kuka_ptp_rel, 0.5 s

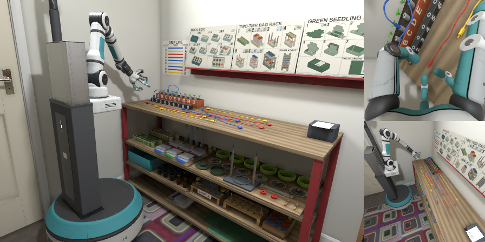R joints -35 11 125 -70 38 -58, 569 189 927, 66 -25 -71, -59 41 -70, 42, tips 0 -29 133, 112 -37 130, 17 24 133, -17 23 132, -112 -37 129. Torso joints 562. Base. Camera -622 -1313 1173, 71 65 -27, 68 -74 2

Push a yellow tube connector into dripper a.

PTP_REL {A1 19.47, A2 -4.18, A3 -1.91, A4 34.85, A5 0.43, A6 -23.75}
GRIP(40.2)
SET_middle({middle_x -0.9, middle_y -0.8, middle_z 0.1})
